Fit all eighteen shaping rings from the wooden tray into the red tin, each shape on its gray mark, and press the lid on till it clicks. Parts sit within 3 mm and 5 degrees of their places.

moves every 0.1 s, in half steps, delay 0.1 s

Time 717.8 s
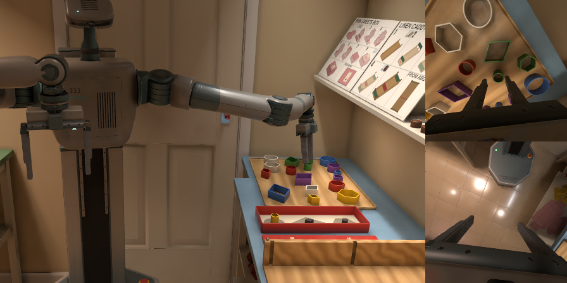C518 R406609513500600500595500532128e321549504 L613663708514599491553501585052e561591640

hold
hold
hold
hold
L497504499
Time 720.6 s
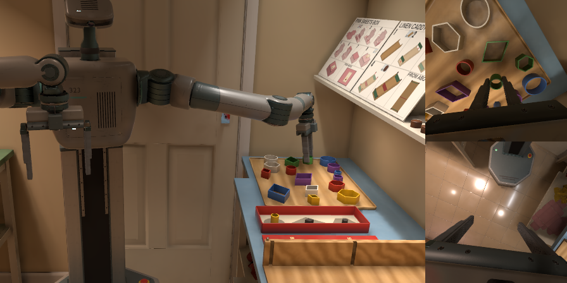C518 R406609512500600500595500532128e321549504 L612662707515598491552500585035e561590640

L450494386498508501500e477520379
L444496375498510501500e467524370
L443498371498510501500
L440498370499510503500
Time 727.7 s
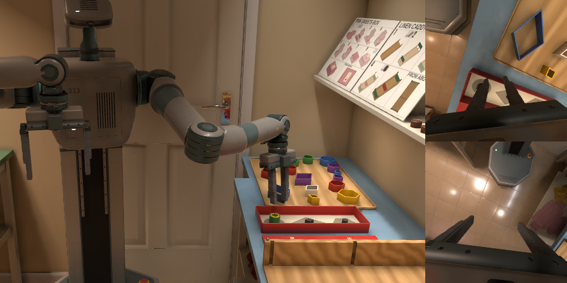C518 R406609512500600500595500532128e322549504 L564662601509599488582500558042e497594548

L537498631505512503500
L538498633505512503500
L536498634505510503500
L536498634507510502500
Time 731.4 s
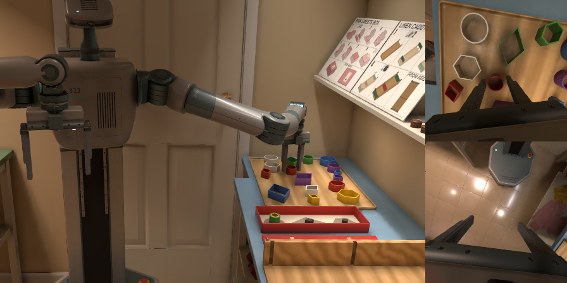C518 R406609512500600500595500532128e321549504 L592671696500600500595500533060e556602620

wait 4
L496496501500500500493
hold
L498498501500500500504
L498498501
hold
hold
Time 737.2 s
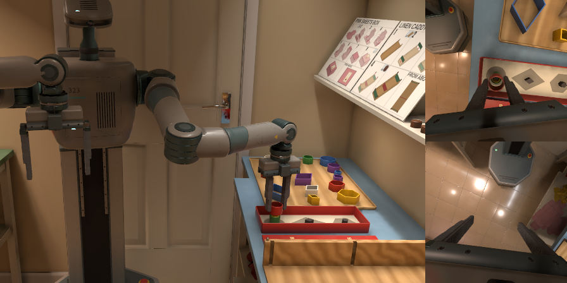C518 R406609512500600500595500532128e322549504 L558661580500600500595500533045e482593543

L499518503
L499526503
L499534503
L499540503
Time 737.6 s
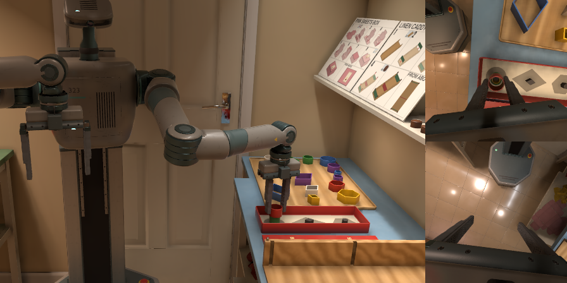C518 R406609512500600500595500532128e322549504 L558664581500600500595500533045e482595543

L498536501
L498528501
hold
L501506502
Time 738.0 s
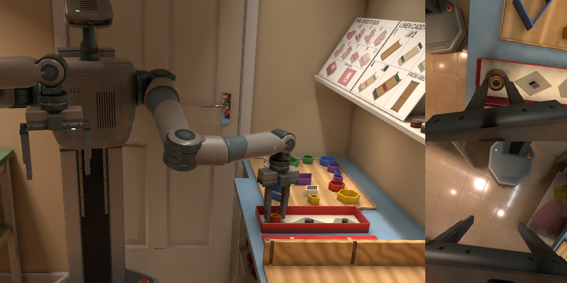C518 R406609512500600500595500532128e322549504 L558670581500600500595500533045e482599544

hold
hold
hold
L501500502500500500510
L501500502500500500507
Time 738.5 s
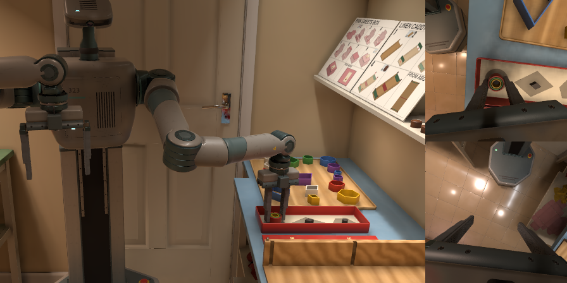C518 R406609512500600500595500532128e322549504 L558671581500600500595500533045e482599544

hold
hold
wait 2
L499486503
L499472503
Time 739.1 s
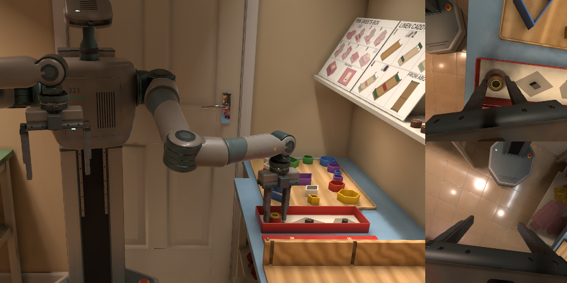C518 R406609512500600500595500532128e322549504 L558671581500600500595500533052e482599544

L499454504
L503448509500502500500
L518460530504504499500
L535478556506508500500e545508515
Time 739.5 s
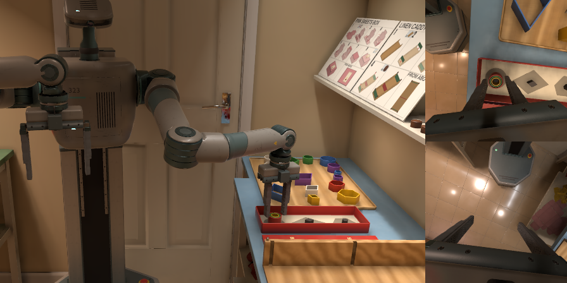C518 R406609512500600500595500532128e322549504 L558665581500600500595500532052e483596543

L554492586511512501500e571526529
L569496606513516500500
L574498617513518500500
L576498622515518499518
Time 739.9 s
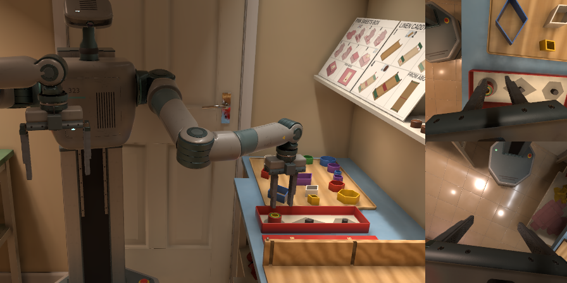C518 R406609512500600500595500532128e322549504 L566663593500600505596498526052e493598547

L576498622515518499500
L576498622515518499500
L578496622514518498500
L578498622514518498500
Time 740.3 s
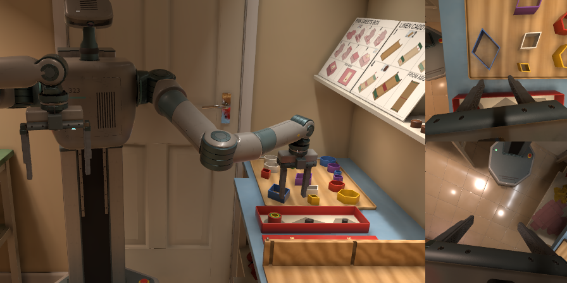C518 R406609512500600500595500532128e321549504 L579663613501599513599497516070e509602557

L578496622514520498500
L576496620514520498500
L576496622516518497500
L578496622516518497500
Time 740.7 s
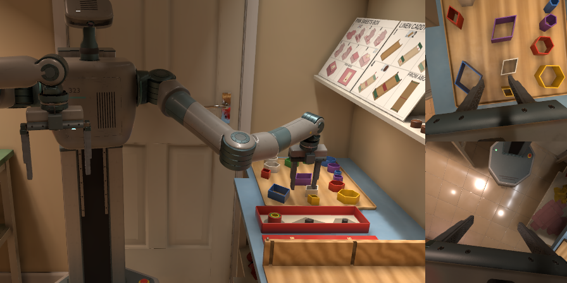C518 R406609512500600500595500532128e322549504 L593663634503598521600496504070e524606569

L577496620515518499500e567524587
L577496620515518499500
L576496620514518498500
L576496620514518498500
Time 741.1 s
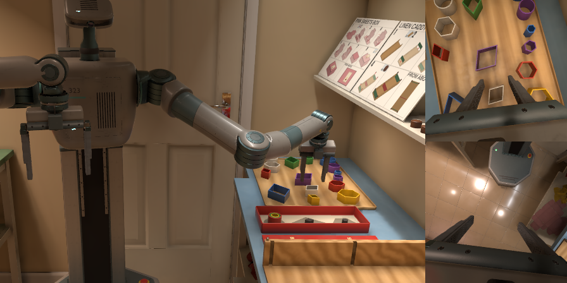C518 R406609512500600500595500532128e321549504 L606662654505596529600497493070e536609584

L577494620514520498500
L577496620514520498500
L577496620514520498500
L577496620514518498500
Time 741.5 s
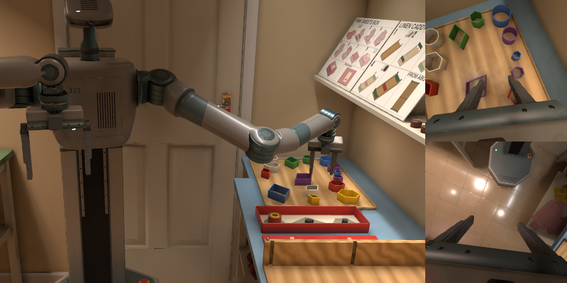C518 R406609512500600500595500532128e321549504 L619662674509593536598498482070e546610600

L577496620514518498500e538500614
L577496618513518496500e534498617
L571496607513518496500
L560496592511516496500
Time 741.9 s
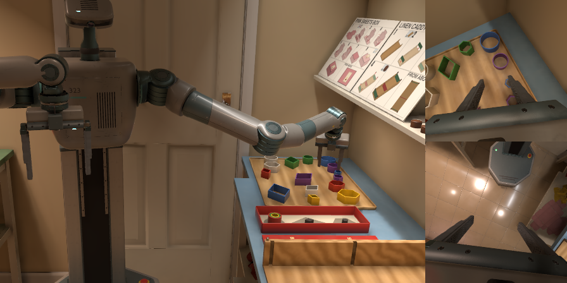C518 R406609512500600500595500532128e321549504 L633662695513590543596499472070e553610620

L542496564508512497500
L526496540
hold
hold
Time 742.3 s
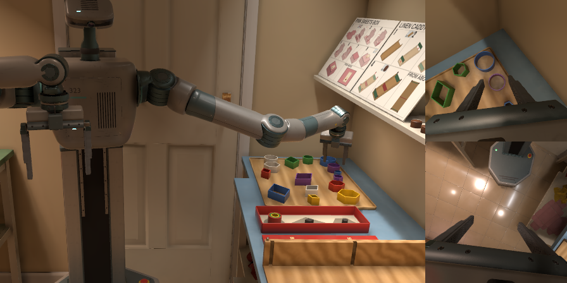C518 R406609513500600500595500532128e321549504 L641662707517587546594501465070e556607634

hold
hold
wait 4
L496502499502500499500
L496510499
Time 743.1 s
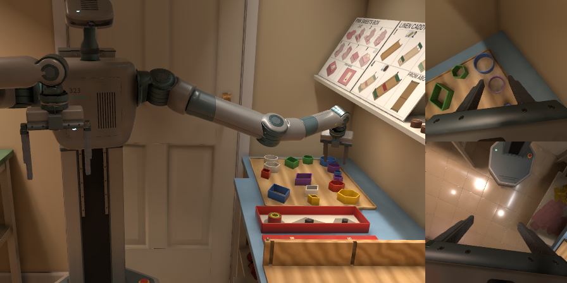C518 R406609512500600500595500532128e321549504 L642662708518587546593500464070e556607635

L496526499
L496536501
L496536501
L496526501
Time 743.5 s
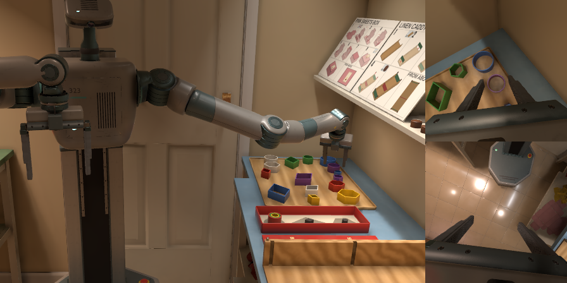C518 R406609512500600500595500532128e321549504 L642666708518586547593500464070e556609635

L498512501
hold
hold
L498498501500500500478
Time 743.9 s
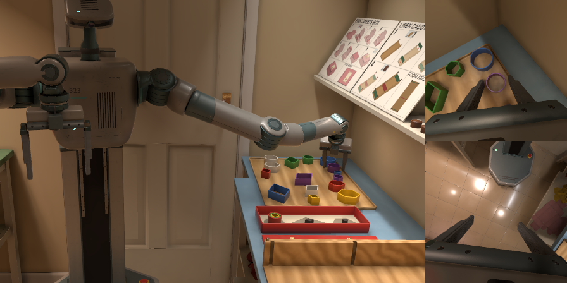C518 R406609512500600500595500532128e321549504 L642669708518586547593500464070e555611635

hold
hold
hold
L496498501500500500491
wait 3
L498484501
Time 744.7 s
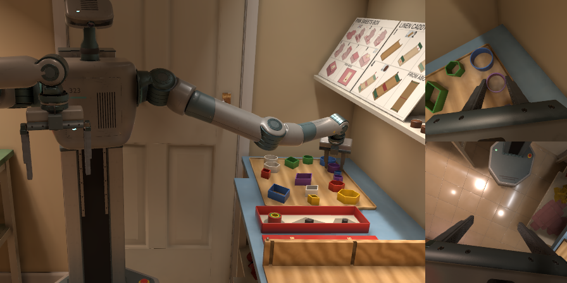C518 R406609512500600500595500532128e321549504 L642670708518586547593500464054e555611635

L498468501
L496446499
L491436492
L477448470499498498500
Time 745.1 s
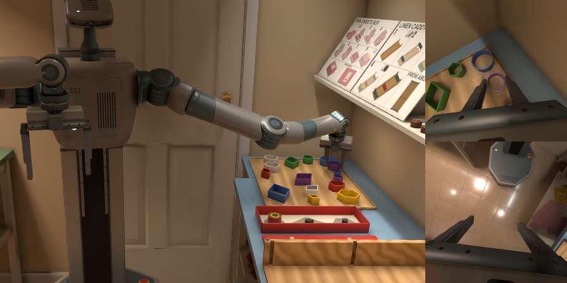C518 R406609512500600500595500532128e321549504 L642666708518586547593500464054e556609634

L460468444499496498500e482518426
L443486416500494500500e466532397
L429494399501492502500e455536384
L421496387501490502500e448532376
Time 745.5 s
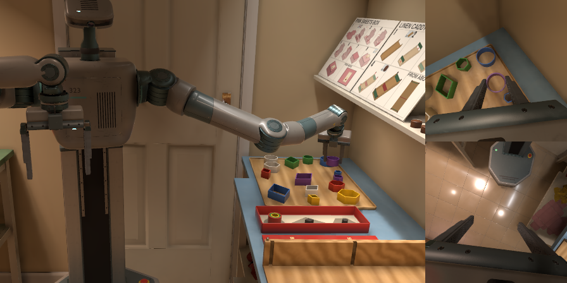C518 R406609512500600500595500532128e321549504 L636659700518586547594499466054e553610623

L417498384501488502500e441530378
L419498382501488502500
L419498383501490502500
L417500384501490502500
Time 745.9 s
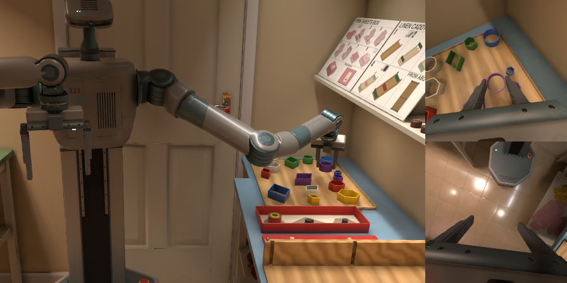C518 R406609512500600500595500532128e321549504 L624659680515586548596499471054e544616602

L417498384501490502500
L417500382501490502500
L417498382501490502500
L419498382500488500500e415510416
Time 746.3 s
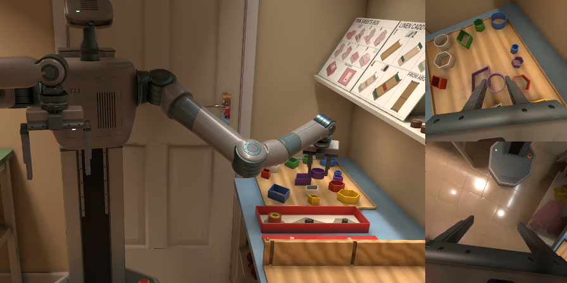C518 R406609512500600500595500532128e322549504 L610659660513586549597499476054e531618584

L417500384501488502500
L419500383501490502500
L419500382499490503500
L419498382500490500500
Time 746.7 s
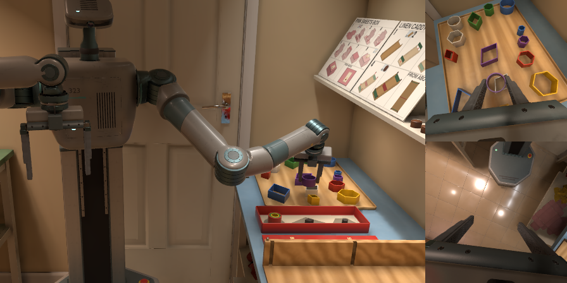C518 R406609512500600500595500532128e322549504 L597659640510586550598500482054e517619570

L417498382500490500500
L417498384500490500500
L417498384501490502500
L419498383499490503500
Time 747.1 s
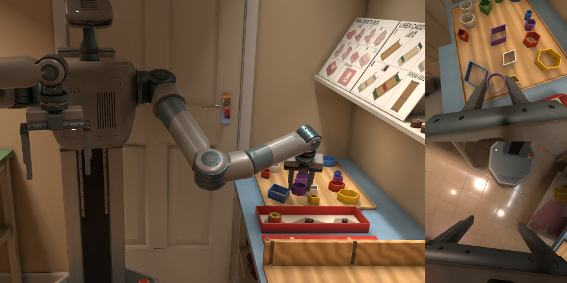C518 R406609512500600500595500532128e322549504 L584659620507586550599499487054e500618558

L421498383499490503500
L419500383498490501500
L420502385500490500500
L428502395500492500500
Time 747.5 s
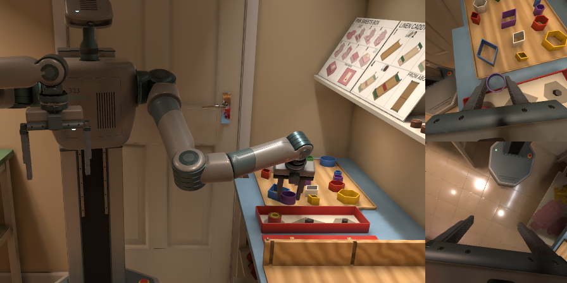C518 R406609512500600500595500532128e322549504 L570659600504586550600500493054e485616551

L436502409501492502500
L456504437
L473502463
L486500484498498501500
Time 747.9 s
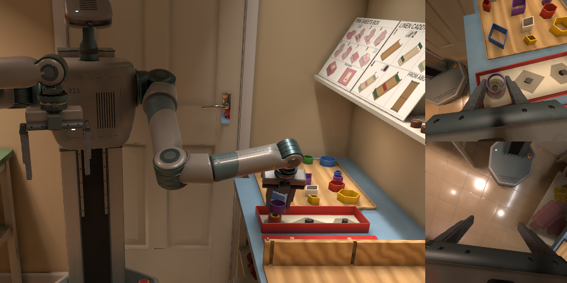C518 R406609512500600500595500532128e322549504 L559660583502586551600500497054e474613547

hold
hold
hold
hold
